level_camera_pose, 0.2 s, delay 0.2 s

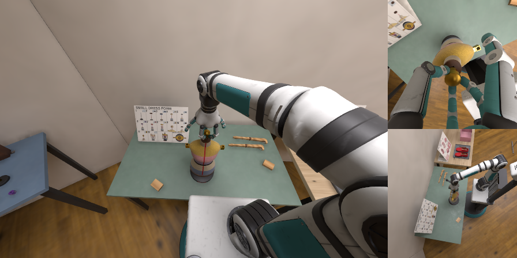R 59 465 381, 2 100 2, 10 2 -99, 28, tips 0 -22 146, 89 -29 145, 14 18 146, -13 17 146, -90 -30 145. Base. Camera 897, 0 75 66, 100 0 0
R515616345502600502510502401028t500500500i500500500m500500500r500500500l500500500 B500500500

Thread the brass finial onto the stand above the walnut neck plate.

R515619345502600503510502401013t500515492m491488493r509489493
